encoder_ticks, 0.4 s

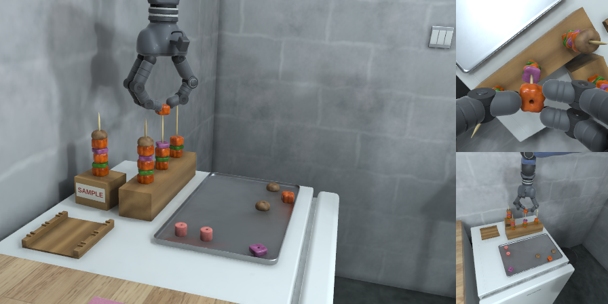R joints 116 31 -123 90 -72 22 105, 855 -230 202, 0 0 -100, 75 66 0, 19, tips 0 -22 158, 15 19 160, -15 19 160. Torso joints 712. Base. Camera 625 708 419, 8 -95 -31, -99 -11 6
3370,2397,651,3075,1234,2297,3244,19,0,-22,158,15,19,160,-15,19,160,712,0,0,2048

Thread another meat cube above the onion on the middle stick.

3328,2402,653,3079,1256,2259,3252,4,0,-18,156,15,16,159,-15,16,159,713,0,0,2048
